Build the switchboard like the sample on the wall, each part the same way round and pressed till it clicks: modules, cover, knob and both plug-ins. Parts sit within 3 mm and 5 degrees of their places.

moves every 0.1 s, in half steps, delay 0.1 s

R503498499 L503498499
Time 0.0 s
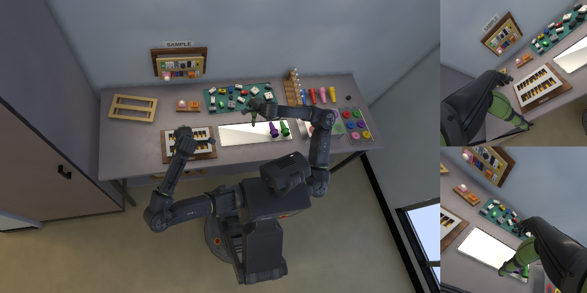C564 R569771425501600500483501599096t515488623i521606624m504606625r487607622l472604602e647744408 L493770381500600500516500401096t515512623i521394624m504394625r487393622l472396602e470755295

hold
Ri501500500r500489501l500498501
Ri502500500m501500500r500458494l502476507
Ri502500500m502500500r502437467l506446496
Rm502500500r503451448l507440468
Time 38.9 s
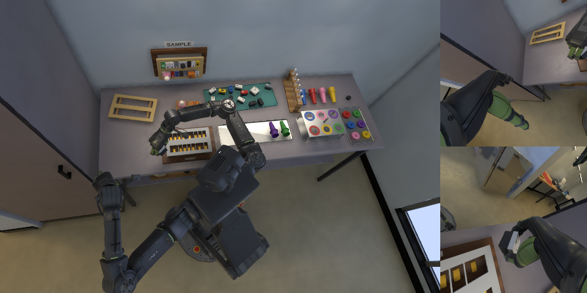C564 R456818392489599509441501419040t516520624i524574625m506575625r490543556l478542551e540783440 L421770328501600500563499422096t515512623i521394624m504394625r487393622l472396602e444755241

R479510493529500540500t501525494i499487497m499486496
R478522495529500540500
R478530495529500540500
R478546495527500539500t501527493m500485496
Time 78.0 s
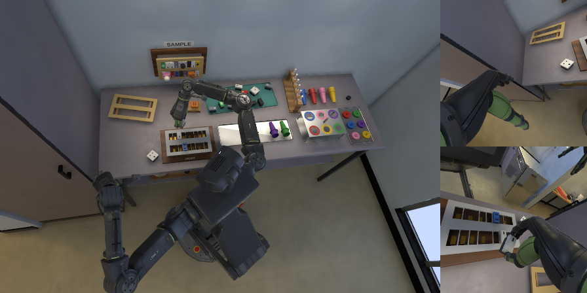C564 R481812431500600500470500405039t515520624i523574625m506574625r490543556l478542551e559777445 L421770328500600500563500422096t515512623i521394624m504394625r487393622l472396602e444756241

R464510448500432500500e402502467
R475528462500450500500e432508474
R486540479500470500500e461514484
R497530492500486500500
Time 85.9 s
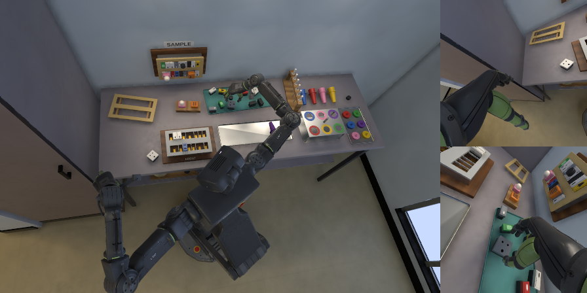C564 R556827484501600500400500510056t515511624i524582625m506582625r490540566l478539560e625787428 L421770328500600500563500422096t515512623i521394624m504394625r487393622l472396602e444756241

R499534502
R499530502502500501500
R498522499
R498512499
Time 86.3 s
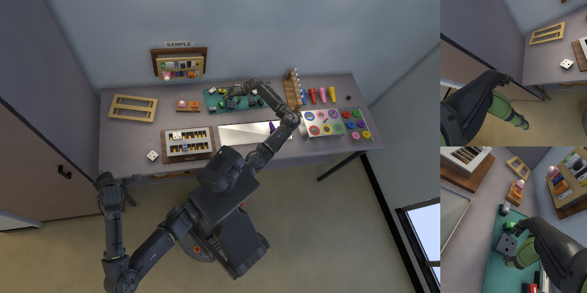C564 R555834485500600500400500510056t515511624i524582625m506582625r490540566l478539560e626788428 L421770328500600500563500422096t515512623i521394624m504394625r487393622l472396602e444756241

hold
R500502500
hold
hold
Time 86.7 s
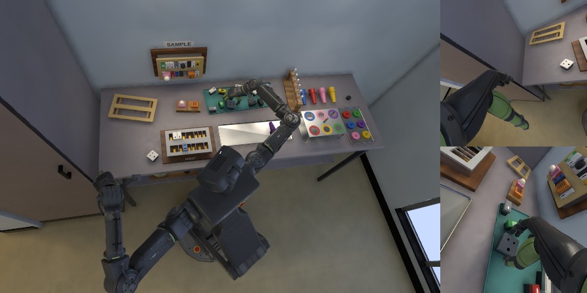C564 R555835485500600500400499510056t515511624i524582625m506582625r490540566l478539560e626788427 L421770328500600500563500422096t515512623i521394624m504394625r487393622l472396602e444756241

hold
R501498498t500512500i500488500m500488500
R504498497
Rt500511500i500488500m500488500
Rt501508499i499497500m500497499
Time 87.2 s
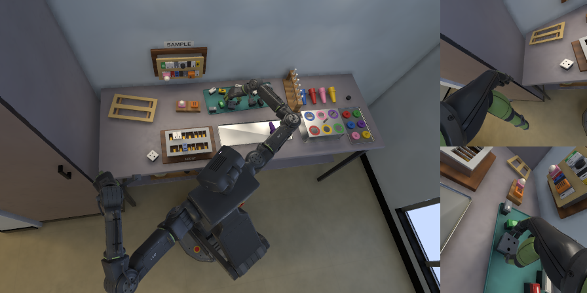C564 R556835484500600500401499510042t515517625i524574626m507574626r490540566l478539560e626788427 L421770328500600500563500422096t515512623i521394624m504394625r487393622l472396602e444756241

Rt503528493i498489497m499489495r500500498l501501498
Rt505544483i498481494m499481491r500500497
Rt505547480i498477492m499478490r500500497l501500497
R498494499t505547479i497474492m499475490r500500497l500500498
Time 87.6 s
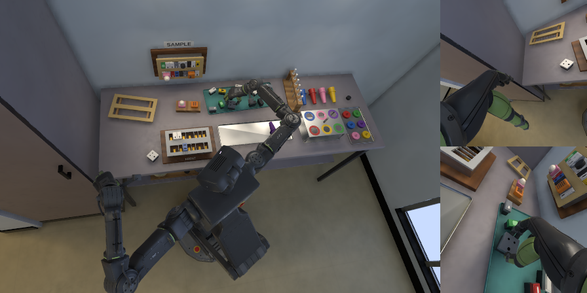C564 R556835484500600500400500510040t515520624i524574625m506574625r490540564l479540558e626788427 L421770328500600500563500422096t515512623i521394624m504394625r487393622l472396602e444756241

R497468501t505547480r500500497l500500498
R494438499500498500500r500500497l500500498
R487410486500490500500t505547479r500500497l501501498
R476400467500478500500
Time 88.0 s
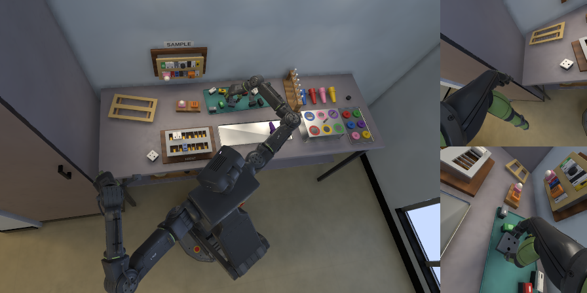C564 R555827484499600500400499508039t515519624i522574625m506573625r490540560l479540555e626787428 L421770328500600500563500422096t515512623i521394624m504394625r487393622l472396602e444756241

R457426435500456500500i499474492r500501497l500501498
R441464406499436497500e476488517
R432488393499426497500e471490521
R429496389498424499500t504547479r499501499l500501498e461490527
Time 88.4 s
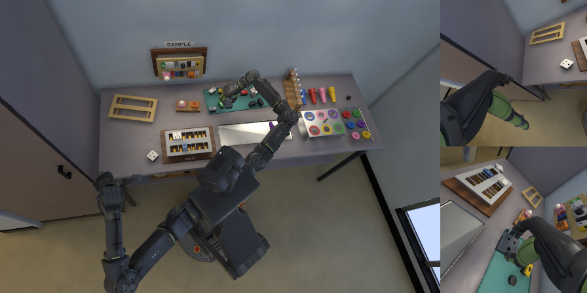C564 R547814471500600500402500479039t515519624i524574625m506574625r490541558l479541553e622785431 L421770328500600500563500422096t515512623i521394624m504394625r487393622l472396602e444756241

R429500389498424499500e452494531
R429500389498424499500e439490536
R429498389497422501500t506544480i497477493m500475490r500502499e429492537
R430496387499424502500t504536483i499495499m500457479e415490537
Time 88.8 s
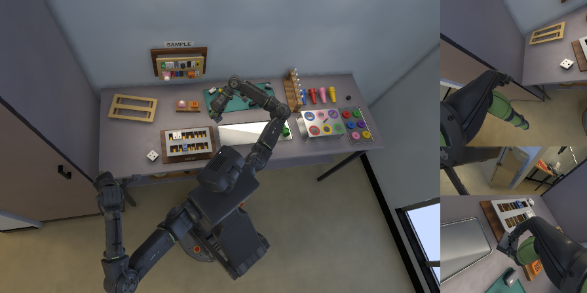C564 R531813445500600500435501424020t515532622i522553619m505581628r490542557l478542551e611783437 L421770328500600500563500422096t515512623i521394624m504394625r487393622l472396602e444755241

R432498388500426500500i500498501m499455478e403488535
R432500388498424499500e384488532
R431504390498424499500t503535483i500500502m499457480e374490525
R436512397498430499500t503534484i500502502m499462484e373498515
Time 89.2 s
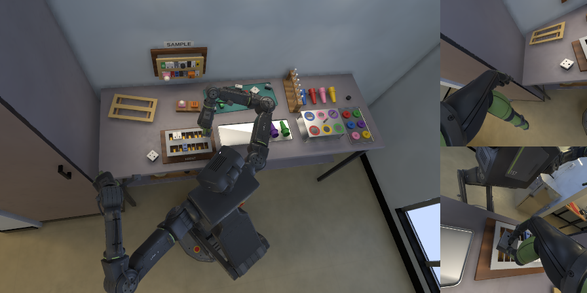C564 R518813424500600500479500402018t516532622i522550620m506581628r490543556l478542551e590780445 L421770328500600500563500422096t515512623i521394624m504394625r487393622l472396602e444755241

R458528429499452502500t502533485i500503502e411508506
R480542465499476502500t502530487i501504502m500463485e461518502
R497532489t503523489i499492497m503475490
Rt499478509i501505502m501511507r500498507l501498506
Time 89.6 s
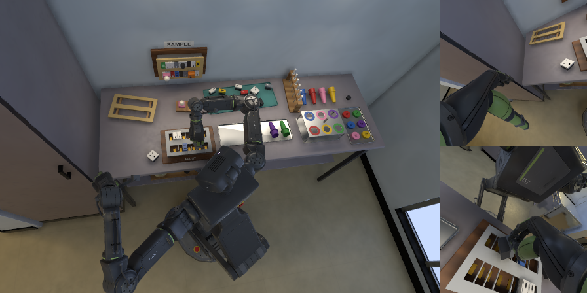C564 R507820407500600500517500401000t516553615i523558624m505549616r490543556l478542551e571781447 L421770327501600500563499422096t515512623i521394624m504394625r487393622l472396602e444756241

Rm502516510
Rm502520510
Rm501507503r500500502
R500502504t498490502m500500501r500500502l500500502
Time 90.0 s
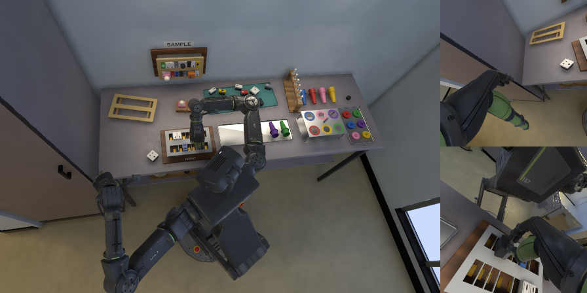C564 R508820407500600500517500401011t517538622i524562625m507565626r490541563l479540557e571782447 L421770327500600500563500422096t515512623i521394624m504394625r487393622l472396602e444756241

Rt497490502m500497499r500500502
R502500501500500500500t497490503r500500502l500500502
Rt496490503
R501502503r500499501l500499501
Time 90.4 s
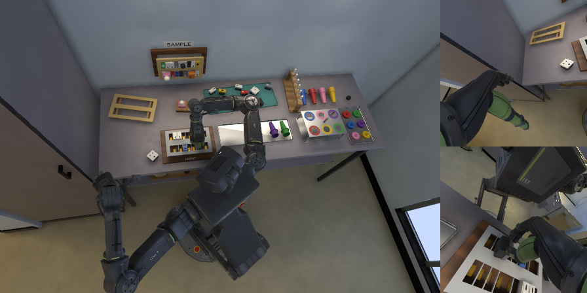C564 R508819407500600500517500402016t516531624i524562625m507563625r490541565l479540559e570782447 L421770327500600500563500422096t515512623i521394624m504394625r487393622l472396602e444756241

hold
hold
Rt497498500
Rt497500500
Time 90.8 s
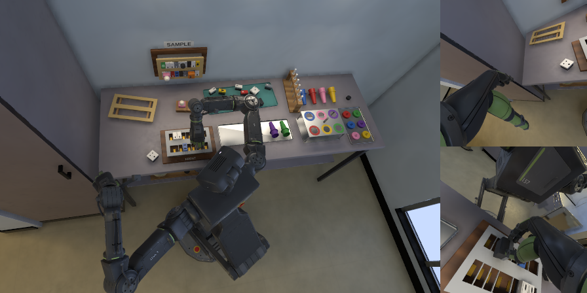C564 R508819407500600500517500402021t516526626i524562625m507563625r490540566l478539560e570781447 L421770327500600500563500422096t515512623i521394624m504394625r487393622l472396602e444756241

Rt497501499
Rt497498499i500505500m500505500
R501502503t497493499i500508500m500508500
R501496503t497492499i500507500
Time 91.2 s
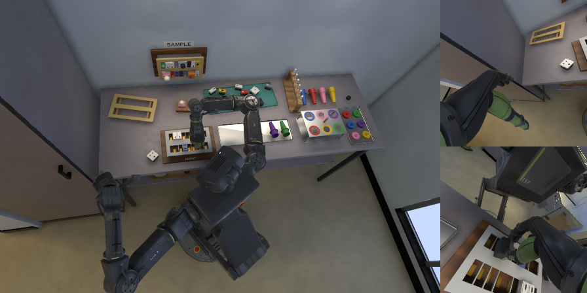C564 R508819407500600501517501402025t515526625i524565625m507566625r490540566l478539560e570782447 L421770327500600500563500422096t515512623i521394624m504394625r487393622l472396602e444756241

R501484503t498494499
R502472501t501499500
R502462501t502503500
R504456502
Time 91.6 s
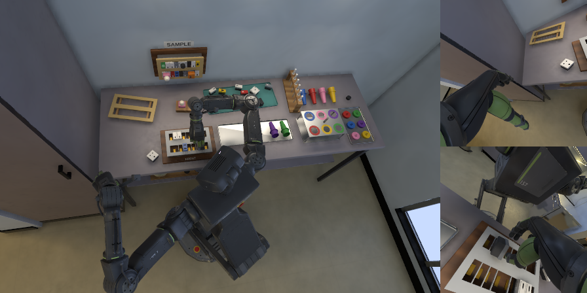C564 R508815407500600500517500401036t513519624i524570625m507571625r490540566l478539560e570781447 L421770328501600500563500422096t515512623i521394624m504394625r487393622l472396602e444756241

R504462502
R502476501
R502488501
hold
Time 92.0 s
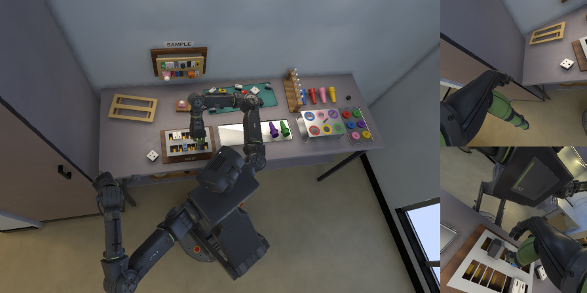C564 R508809407500600500517500401034t514522624i524570625m507571625r490540566l478539560e569778446 L421770327501600500563500422096t515512623i521394624m504394625r487393622l472396602e444756241

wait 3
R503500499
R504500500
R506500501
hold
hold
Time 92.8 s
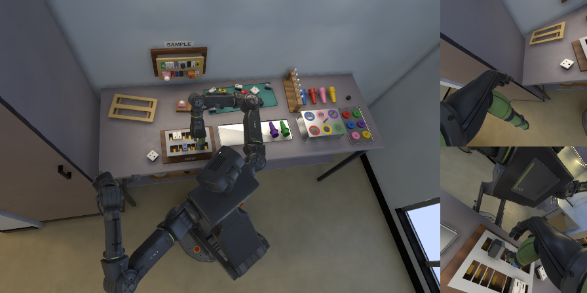C564 R508809407500600500517500401033t514522624i524570625m507571625r490540566l478539560e570778446 L421770328501600500563500422096t515512623i521394624m504394625r487393622l472396602e444756241

hold
R502498501499516497500t501493500i500508500m500508500e512492499
R502498501499532493500
R502496501499550488500
R501498503498562486500
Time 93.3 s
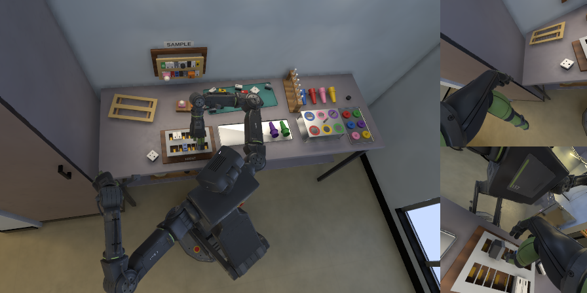C564 R508809407503600500505499400044t515517624i524577625m507577625r490540566l478539560e572777446 L421770328501600500563500422096t515512623i521394624m504394625r487393622l472396602e444756241

R503498504497568485500e549490496
R503496504496570487500
R503496504493572487500
R504498505490570488500
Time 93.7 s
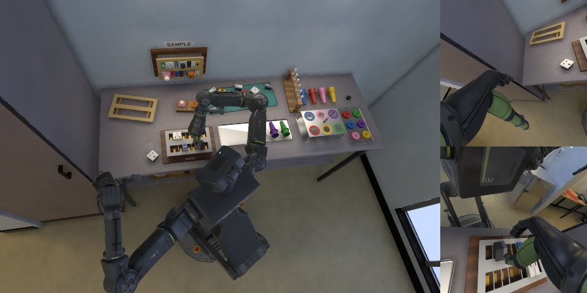C564 R509808408513599494457500410048t515515624i524578625m507579625r490540566l478539560e581775446 L421770328501600500563500422096t515512623i521394624m504394625r487393622l472396602e444756241

R503498506489570490500e557498489
R503500506487570491500
R504508505486570493500
R504516505486566493500e558504483
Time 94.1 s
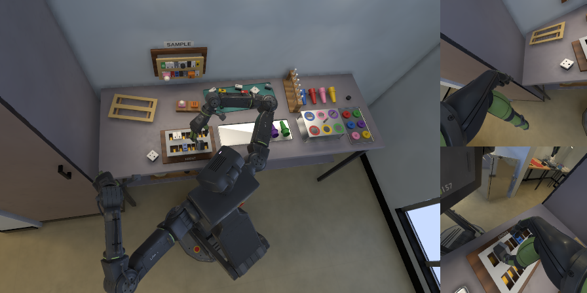C564 R509808408514597479417500444048t515515624i524578625m507579625r490540566l478539560e593775444 L421770328501600500563500422096t515512623i521394624m504394625r487393622l472396602e444756241

R505528503488550496500e547504484
R504536502492534498500
R502526501
R502510501500504500500
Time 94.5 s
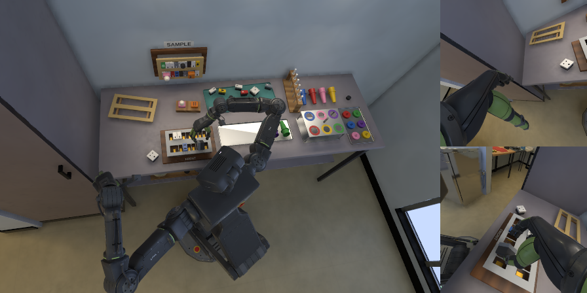C564 R510814408507594466402500479048t515515624i524578625m507579625r490540566l478539560e603776440 L421770327500600500563500422096t515512623i521394624m504394625r487393622l472396602e444756241

hold
hold
R500498500
hold
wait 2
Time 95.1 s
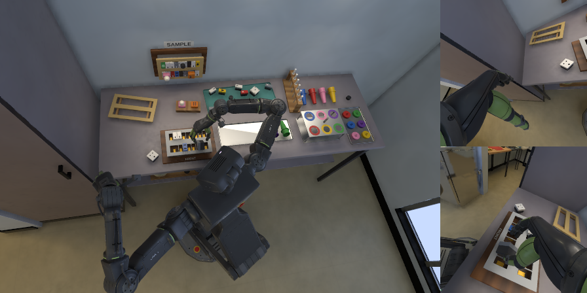C564 R510815408506594466402500481048t515515624i524578625m507579625r490540566l478539560e604777440 L421770328500600500563500422096t515512623i521394624m504394625r487393622l472396602e444756241

hold
hold
R499500502
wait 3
R508510502499502511500
R513524505499502520500
R509532505499502515500
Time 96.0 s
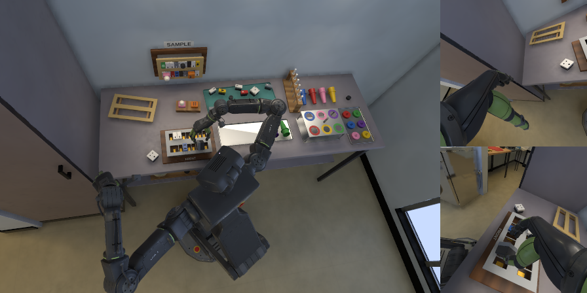C564 R510816408504594466402497481048t515515624i524578625m507579625r490540566l478539560e606778440 L421770327501600500563500422096t515512623i521394624m504394625r487393622l472396602e444756241

R502536501
R497534501
R496530500
R497522501
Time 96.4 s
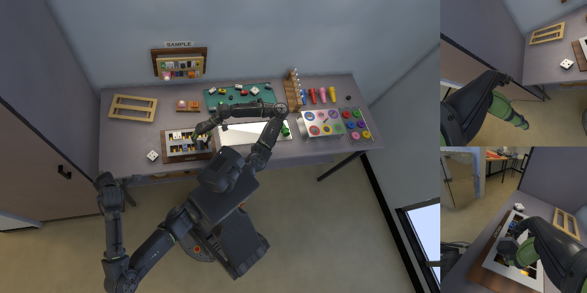C564 R510824408497594465402490482048t515515624i524578625m507579625r490540566l478539560e609783438 L421770328500600500563500422096t515512623i521394624m504394625r487393622l472396602e444756241

R500516500
R500508500
hold
R500500500
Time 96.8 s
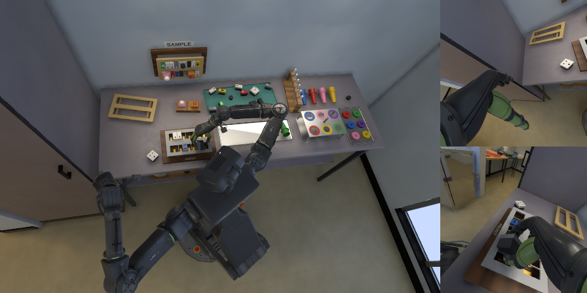C564 R510827408497594465402490482048t515515624i524578625m507579625r490540566l478539560e609784439 L421770328500600500563500422096t515512623i521394624m504394625r487393622l472396602e444756241

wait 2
Rt500512500i500488500m500488500
R500498500
Rt500511500i500488500m500488500
Rt500499500i500499500m499499500
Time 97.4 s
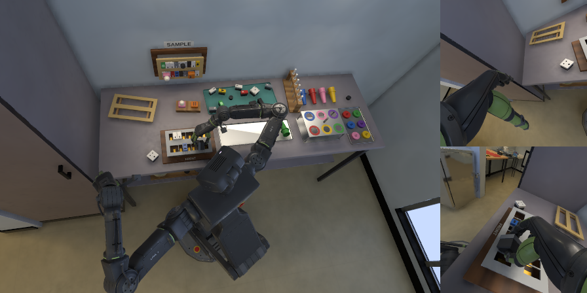C564 R510828408497594465402490482036t515521624i524572626m507572626r490540566l478539560e609784439 L421770328500600500563500422096t515512623i521394624m504394625r487393622l472396602e444756241

R500500500t501511497i499495498m499496497r500500499l501500499
Rt502523494i498490497m499491496r500500497l501500497
Rt503529491i498487496m500487495
R500494500i498486496r500500497l501500497
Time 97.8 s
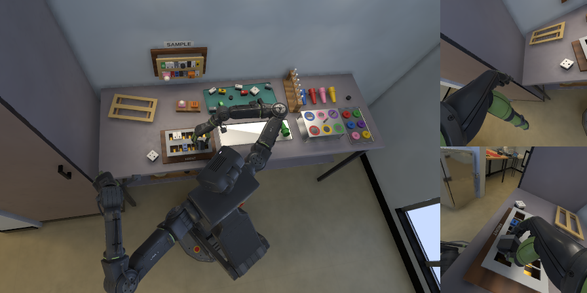C564 R510828408497594465402490482031t516523624i524569625m506569625r490540565l479539558e609784439 L421770327500600500563500422096t515512623i521394624m504394625r487393622l472396602e444756241

R502468501t502528491i498485496m500486495r500500497l501501497
R495440502501496498500
R464430504512482499500r500500497l500500498e449462521
R430434504521466502500l500500498e402452533
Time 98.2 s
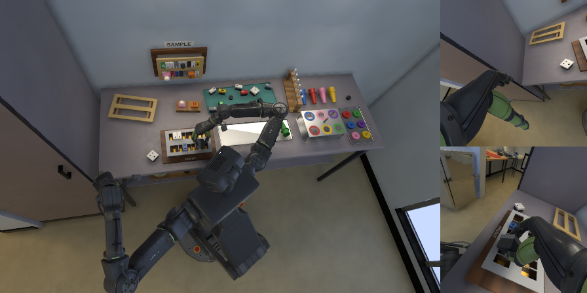C564 R509821408498594466402491481030t516524624i524569625m507569625r490540561l479540555e608782439 L421770328500600500563500422096t515512623i521394624m504394625r487393622l472396602e444756241

R403460504529454506500r500501497l500500498
R390486504532446512500
R389500505532444517500
R390502508531444518500r499501499l500501499
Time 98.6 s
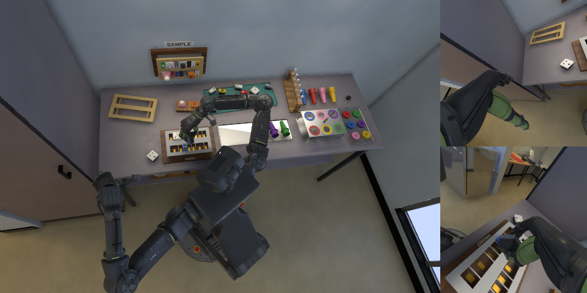C564 R494813410502598482411493454030t516524624i524569625m507569625r490541558l479540552e583774445 L421770327500600500563500422096t515512623i521394624m504394625r487393622l472396602e444756241

R392502509529444522500e376504492
R393504507526444527500e387510484
R394512508523444530500r500501499l500501499e394524479
R398526510520446531500e403536474
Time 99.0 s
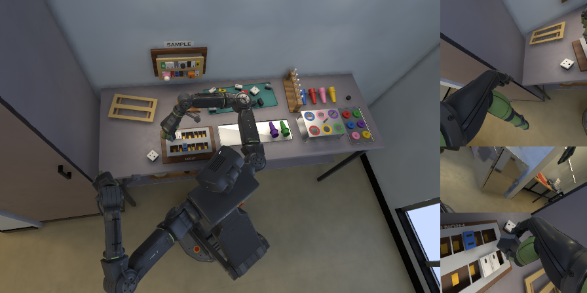C564 R469813412490599502439496421030t516524624i524569625m507569625r490542557l479541552e556776444 L421770328500600500563500422096t515512623i521394624m504394625r487393622l472396602e444755241

R408552513516450531500e417552473
R422576511513458527500e433560472
R453580507509476518500e460552482
R483566502505492507500
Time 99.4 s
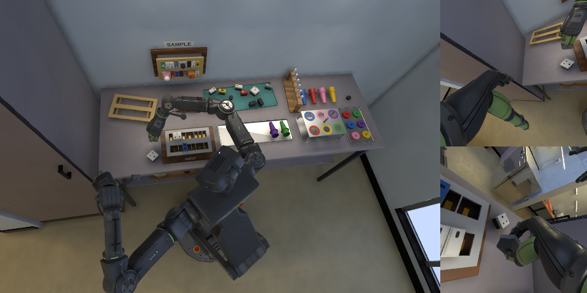C564 R444824415465593506478498402030t516524624i524569625m507569625r490542556l478541551e537786438 L421770328501600500563499422096t515512623i521394624m504394625r487393622l472396602e444755241

R499534502503498504500
hold
hold
hold
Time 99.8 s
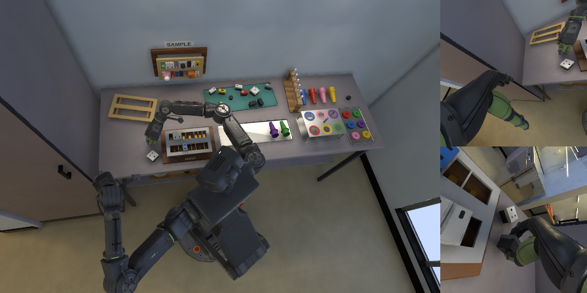C564 R441834415461592506482499402030t516524624i524569625m507569625r490542556l478541551e535791437 L421770328500600500563500422096t515512623i521394624m504394625r487393622l472396602e445755241

hold
hold
R504496500
hold
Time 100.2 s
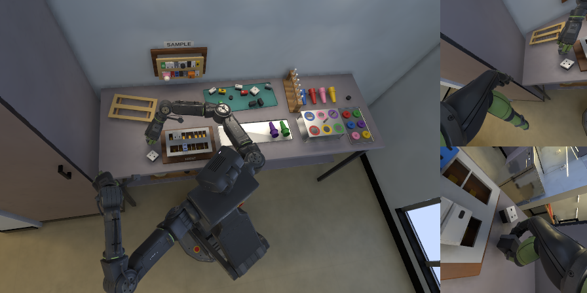C564 R441834415461592507482499402030t516524624i524569625m507569625r490542556l478541551e535791437 L421770328501600500563499422096t515512623i521394624m504394625r487393622l472396602e444755241

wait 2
R503500499
R504504497
R504508497t501528491m499487496r500501500
R504510500
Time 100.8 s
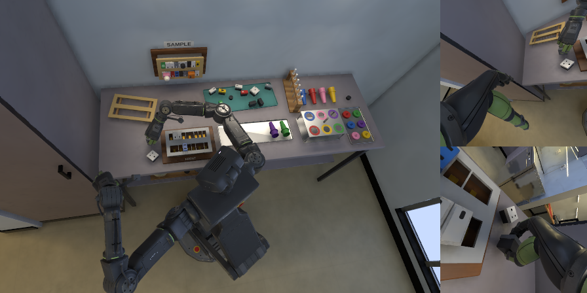C564 R442834415461592507482499402030t516524624i524569625m507569625r490542556l478541551e535792437 L421770328501600500563499422096t515512623i521394624m504394625r487393622l472396602e444755241

R504510500
R503510499
R503508499
R503508499
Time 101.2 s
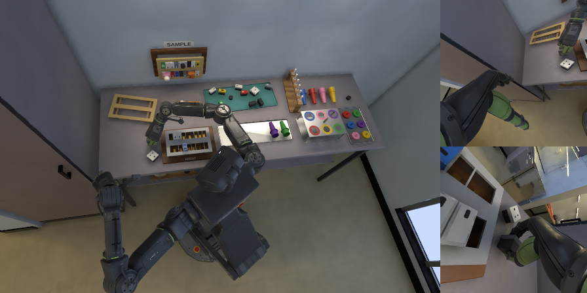C564 R442837415461592507482499402030t515524624i524569625m506569625r490543556l478541551e536793437 L421770328501600500563499422096t515512623i521394624m504394625r487393622l472396602e444755241

R503508499
R503508499503500499500
R502498501500500500500
hold
